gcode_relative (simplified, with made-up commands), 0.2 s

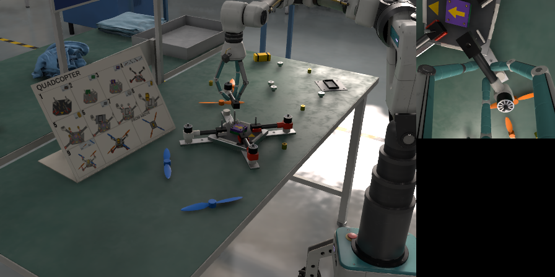R 550 -136 102, 0 0 -100, 73 -68 -1, 23, tips 0 -20 199, 13 7 197, -16 11 199. Base. Camera 424 1435 817, 12 -87 -49, -99 -13 0

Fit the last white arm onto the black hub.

G91 G1 X0.0 Y0.1 Z-0.7 A0.0 B0.0 C0.0 S8.4
